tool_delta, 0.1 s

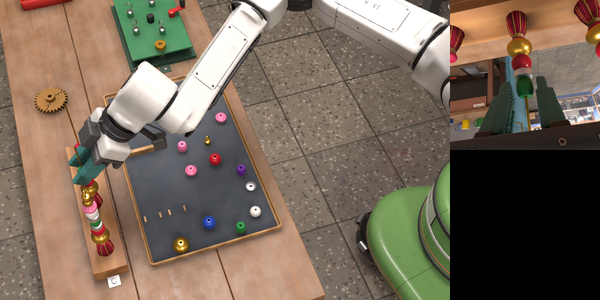R -266 944 601, -61 77 -20, 31 0 -95, 30. Base. Camera 1095, 0 83 56, 100 0 0

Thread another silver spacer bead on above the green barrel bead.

R504500494500500500500 B500500500
